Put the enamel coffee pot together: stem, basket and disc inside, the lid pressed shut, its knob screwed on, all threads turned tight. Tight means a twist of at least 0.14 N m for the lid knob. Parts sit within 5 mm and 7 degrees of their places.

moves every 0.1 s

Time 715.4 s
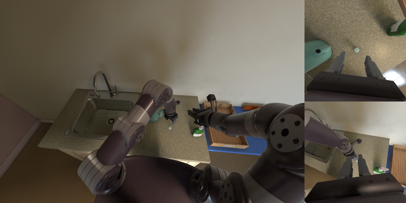C552 R551634338472567569593500538020e552537261 L533704362511599507560499420060e503588327

L505543495494503509500
L503530496496502506500
R498499499 L501518497498501504500
L500508498
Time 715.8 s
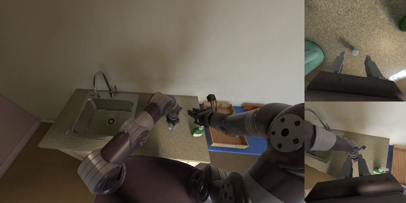C552 R551634338472567569593500538020e552537261 L535718360501600500558500418060e507605327

hold
hold
hold
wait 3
L498499500
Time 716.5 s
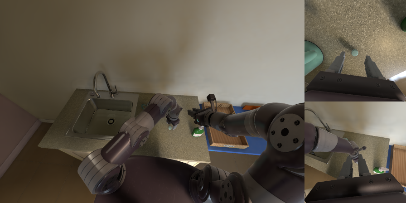C552 R551634338472567569593500538020e552537262 L535719360500600500558500418060e508606327

hold
hold
hold
L498503499500501500484
L498508498
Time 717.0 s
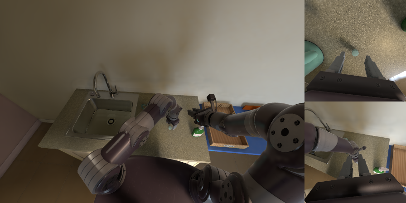C552 R551634338472567569593500538020e552537262 L535720360500600500557500418052e508606328

L497515498
L497518498
L497517499
L498515499
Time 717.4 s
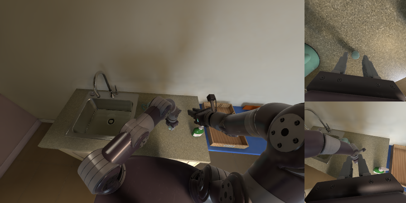C552 R551634338472567569593500538020e552537262 L534727360500600500557500418044e508613328

L499512500
L499509499
L499505499
hold
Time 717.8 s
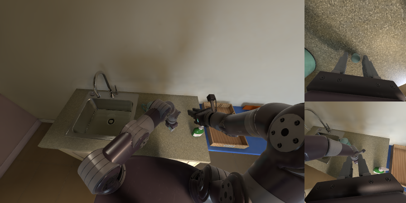C552 R551634338472567569593500538020e552537262 L534731360500600500557500418044e507617328

hold
L498499499500500500460
L498499499500500500460
L499499499500500500467
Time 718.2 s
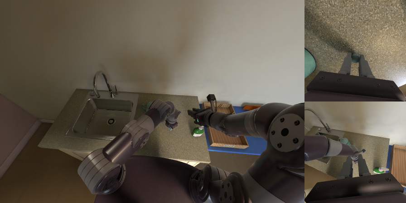C552 R551634338472567569593500538020e552537262 L534731360500600500557500418024e507617328

hold
L499498499
L499492499
L498484500
L497470501500498500500
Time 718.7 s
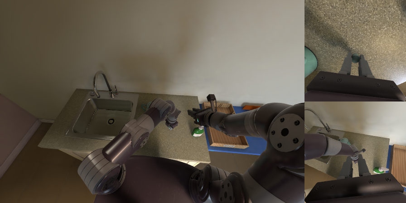C552 R551634338472567569593500538020e552537262 L534728360500600500557500418023e507614328

L494459503500496500500
L491450505500494500500
L489448506499493501500
L488446508499492501500
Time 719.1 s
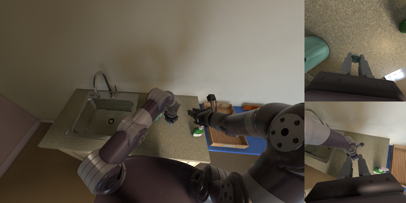C552 R551634338472567569592500538020e552537262 L531709362500600501563500423023e505596328

L487446509499492500500
L484447511500492500500
L480451514500491501500
L473459520499491501500
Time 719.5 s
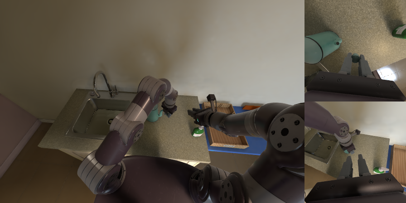C552 R551634338472567569592500538020e552537262 L525688367500600501572500431023e498580327

L466468527499490500500
L461480532500490500500
L458489533500491501500
L459496532500493501500
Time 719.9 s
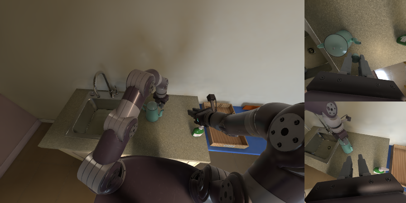C552 R551634338472567569592500538020e553537262 L510679380500600499581499442023e487577331

L463498529501494500500
L473499521501495500500
L483499513501497500500
L492499505
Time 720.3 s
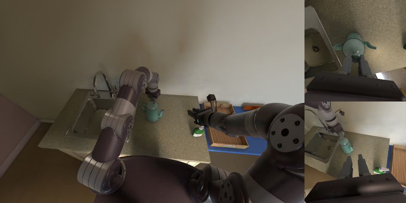C552 R551634337472567569593500538020e553537261 L499678389501600500585499447023e480580336

hold
L500499499
hold
L500499499500499500500
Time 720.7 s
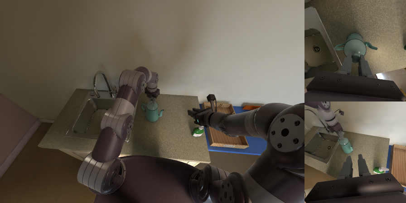C552 R551634338472567569593500538020e552537261 L498678390500600500585500448023e480580336

hold
hold
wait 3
L500500498
hold
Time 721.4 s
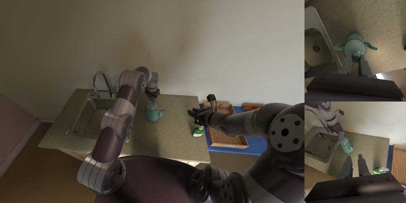C552 R551634338472567569593500538020e553537261 L498678390500600500586500448023e480580336

hold
hold
R497504502501499500531
R494511507501497500500
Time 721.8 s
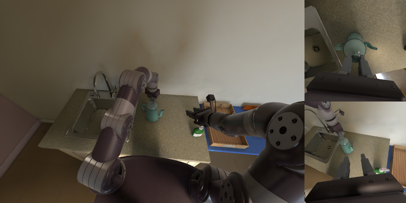C552 R550635339471567569592500539049e553538263 L498678390500600500586500448023e480580336

R489523514501495500500e512512538
R486532521502493501500
R483539526503491501500
R481542527503490501500
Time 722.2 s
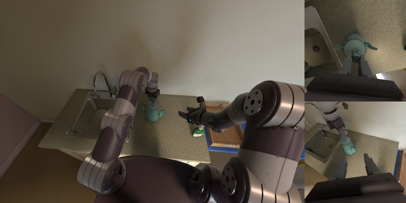C552 R544649348462565566587500549051e558546281 L498679390500600500586500448023e480580336

R480543527503490502500 L499498499
R480543526503490502500
R480544526504490502500
R481543527504491502500
